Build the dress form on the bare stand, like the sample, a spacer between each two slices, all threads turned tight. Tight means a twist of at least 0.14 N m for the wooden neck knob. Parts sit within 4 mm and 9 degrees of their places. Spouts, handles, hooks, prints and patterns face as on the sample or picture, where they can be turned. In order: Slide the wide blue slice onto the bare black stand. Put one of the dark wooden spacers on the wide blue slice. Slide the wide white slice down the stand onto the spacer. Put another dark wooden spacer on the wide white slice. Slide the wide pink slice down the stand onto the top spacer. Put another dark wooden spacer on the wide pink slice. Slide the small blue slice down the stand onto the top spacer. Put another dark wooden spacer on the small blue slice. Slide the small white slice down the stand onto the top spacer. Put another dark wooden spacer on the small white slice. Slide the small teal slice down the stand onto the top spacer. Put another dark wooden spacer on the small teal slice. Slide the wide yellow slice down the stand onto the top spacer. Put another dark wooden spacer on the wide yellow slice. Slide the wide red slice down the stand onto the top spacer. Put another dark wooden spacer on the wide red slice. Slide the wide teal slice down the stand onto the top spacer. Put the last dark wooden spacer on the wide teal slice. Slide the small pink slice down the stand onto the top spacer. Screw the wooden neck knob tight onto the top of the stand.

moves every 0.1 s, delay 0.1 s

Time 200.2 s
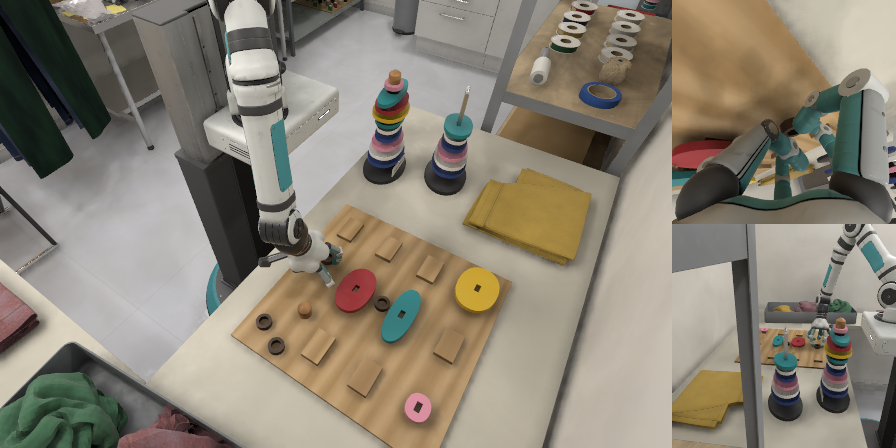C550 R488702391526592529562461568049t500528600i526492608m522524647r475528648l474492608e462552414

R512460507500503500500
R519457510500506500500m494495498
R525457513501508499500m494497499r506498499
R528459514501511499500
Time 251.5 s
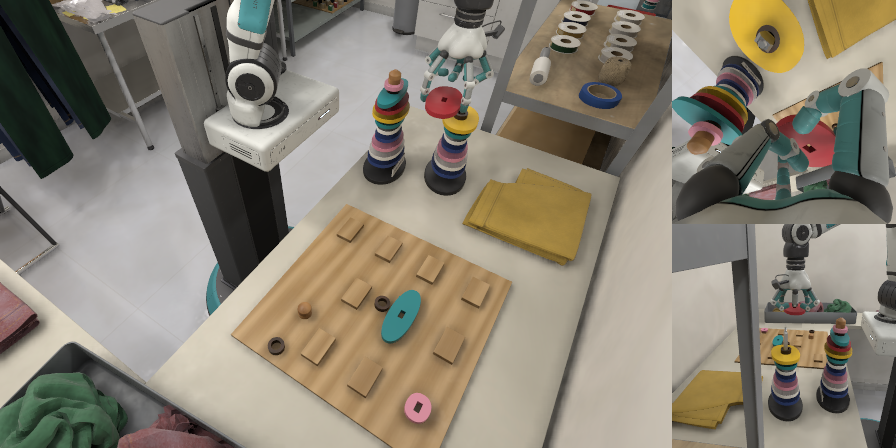C550 R569626465497600495454495412106t500528600i526492608m547565645r455560648l474492608e472534469

R527485539
R528492538501499499500
R529499536
R525508528
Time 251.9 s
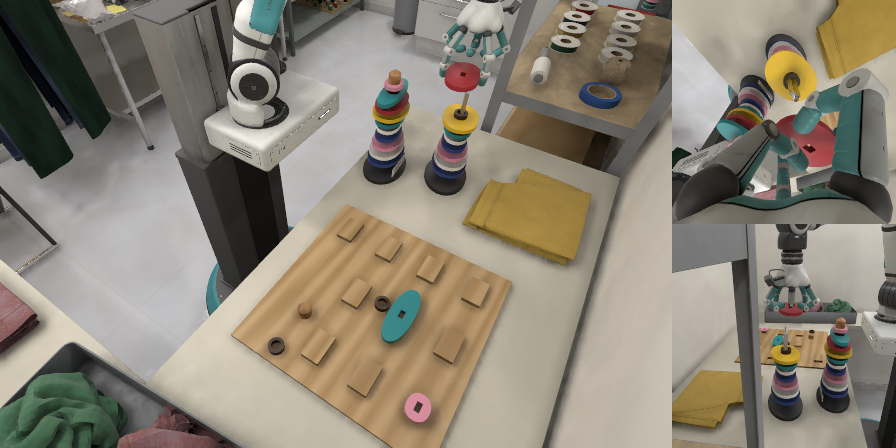C550 R582621483498600496456495411106t500528600i526492608m547565645r455560648l474492608e483537473

R518515520500500500500
R509515510
R502512503
R499506499
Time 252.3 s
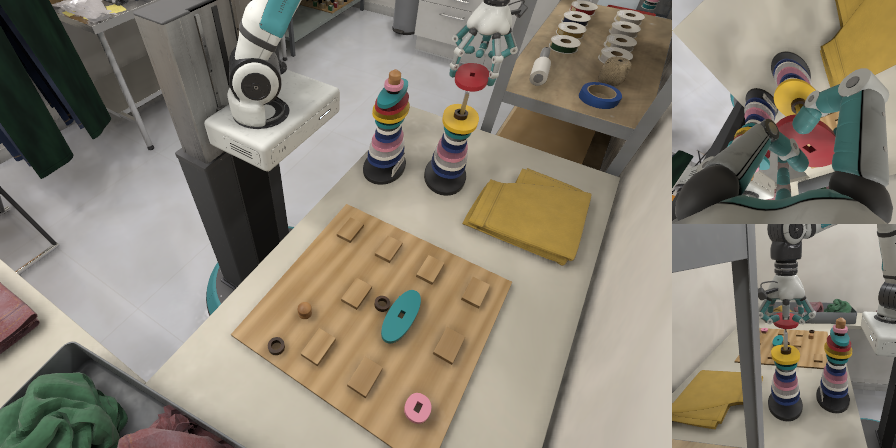C550 R590627490497600495456495411106t500528600i526492608m547565645r455560648l474492608e492542477

hold
hold
hold
hold
hold
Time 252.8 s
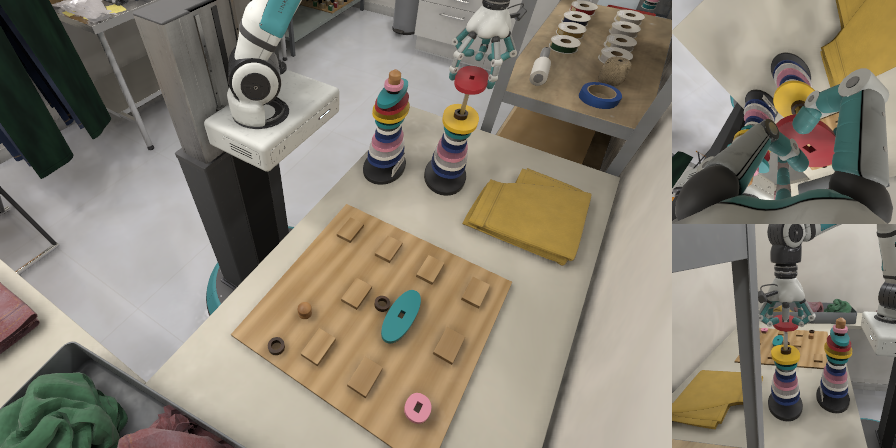C550 R590629490498600496456495411106t500528600i526492608m547565645r455560648l474492608e493542477

hold
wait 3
R497498499
hold
hold
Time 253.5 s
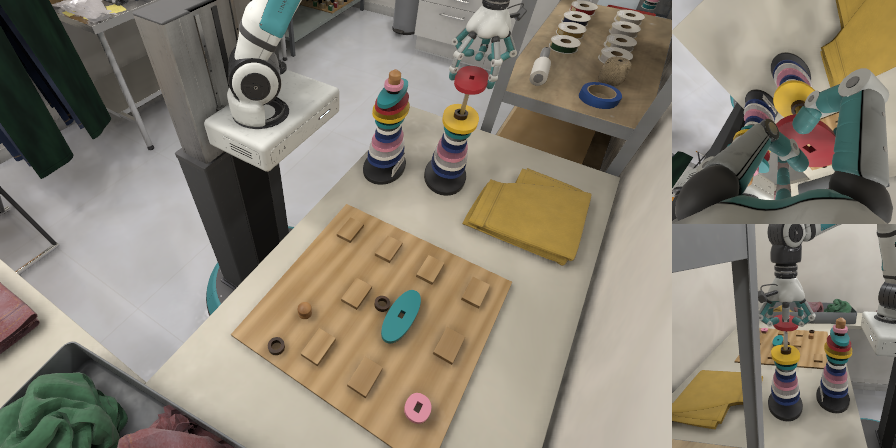C550 R590628490498600496456495411106t500528600i526492608m547565645r455560648l474492608e493542476

R499499500
hold
R498500500500499500500
R497500500500498500500
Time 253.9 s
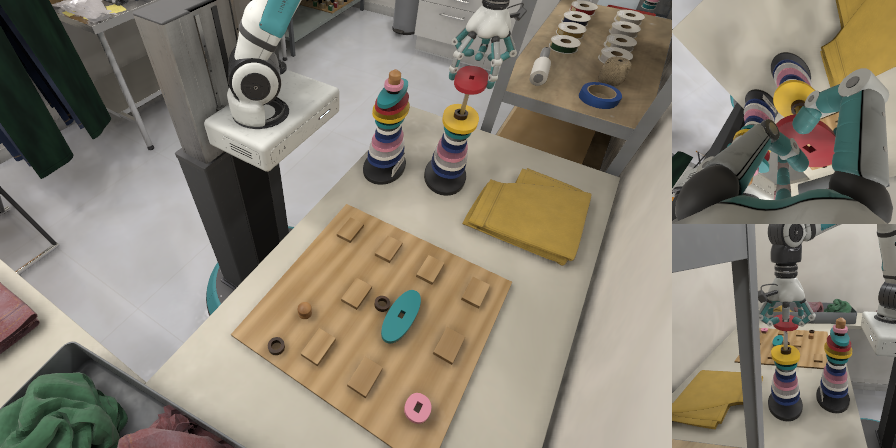C550 R590628490498600496456495410106t500528600i526492608m547565645r455560648l474492608e493542477

R497500500501497500500
R497500500501497501500
R497500500500497501500
R497500501500497500500
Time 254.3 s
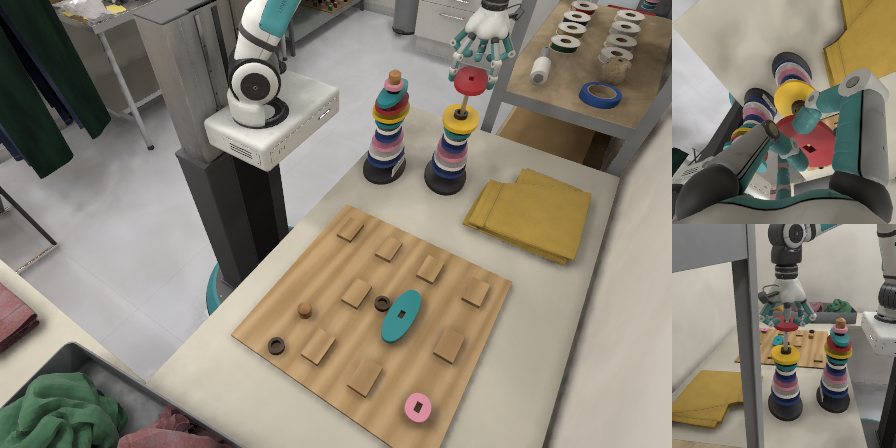C550 R589629490497600497460496409106t500528600i526492608m547565645r455560648l474492608e493542476

R496500501501497500500
R496501500501497501500
R497504499500498501500
R498506500
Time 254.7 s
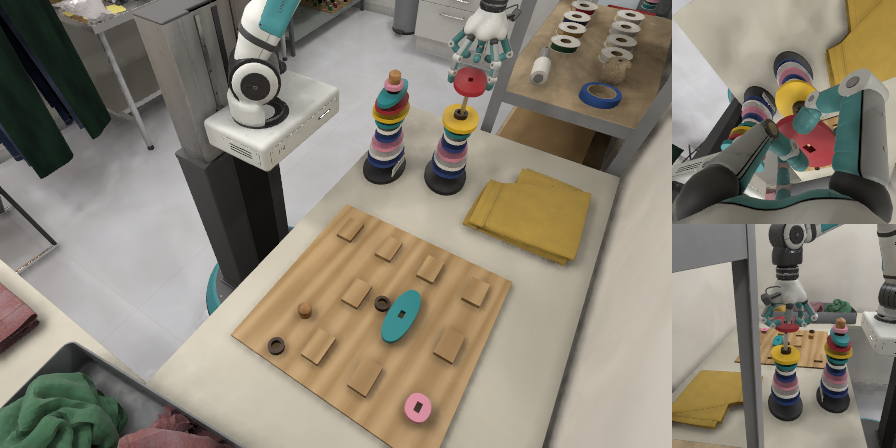C550 R588630491496600497464496407106t500528600i526492608m547565645r455560648l474492608e492542476

R499507500500499500500
R499508500
R498508499
R498508499
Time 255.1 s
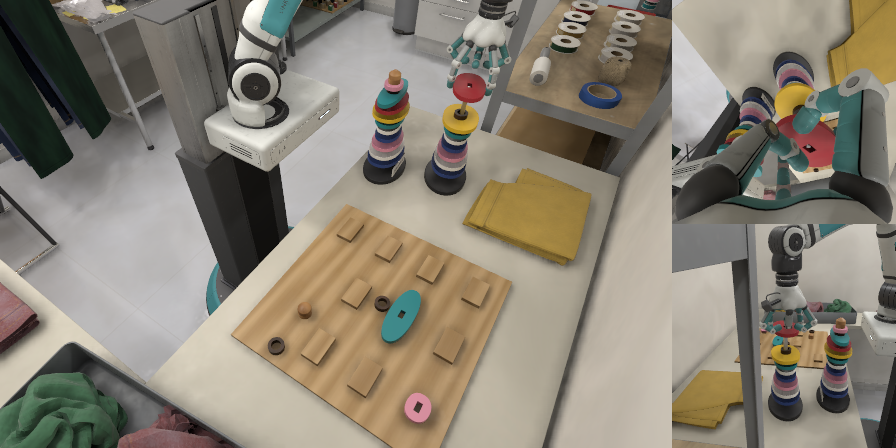C550 R588634491496600497465496406106t500528600i526492608m547565645r455560648l474492608e494543477

R498508500
R498511500
R499517500
R499523499
